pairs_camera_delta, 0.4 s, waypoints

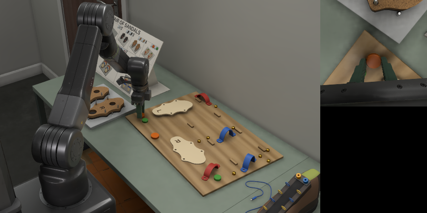R -83 27 1840, 0 83 56, 22 -54 81, 32. Base. Camera 1071, -1 -83 -55

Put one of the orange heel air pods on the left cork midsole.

position x=-39 y=-46 z=-14 rotation rx=+0.1 ry=+0.0 rz=+0.0 grip=-32 | base forward=+0 left=+0 turn_left=+0.0
